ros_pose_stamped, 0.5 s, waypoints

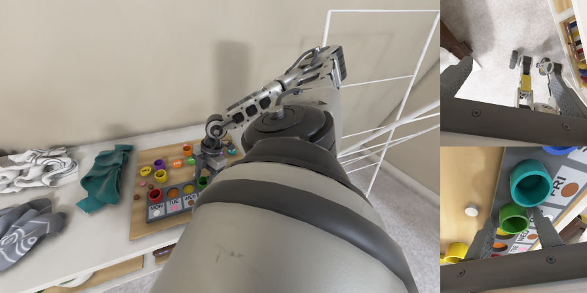R 249 -324 48, 11 33 -94, -95 32 0, 52. L 362 269 305, 0 0 -100, 0 -100 0, 110. Base. Head -66 43. Camera 74 -76 492, 30 -67 -68, -91 -41 0
right_pose: {position: {x: 0.2487, y: -0.3240, z: 0.0480}, orientation: {x: -0.576, y: 0.799, z: 0.102, w: 0.142}}
right_gripper: {position: 0.0517}
left_pose: {position: {x: 0.3616, y: 0.2691, z: 0.3052}, orientation: {x: -1.000, y: -0.001, z: 0.000, w: 0.000}}
left_gripper: {position: 0.1100}
base: {forward: 0.0000, left: 0.0000, turn_left: 0.000}
head: {pan: -1.153, tilt: 0.751}

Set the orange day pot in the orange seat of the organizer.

right_pose: {position: {x: 0.2715, y: -0.3427, z: 0.0877}, orientation: {x: -0.576, y: 0.800, z: 0.099, w: 0.133}}
left_pose: {position: {x: 0.3616, y: 0.2692, z: 0.3053}, orientation: {x: -1.000, y: -0.001, z: 0.000, w: 0.000}}
base: {forward: -0.0001, left: 0.0000, turn_left: 0.000}
head: {pan: -1.150, tilt: 0.751}
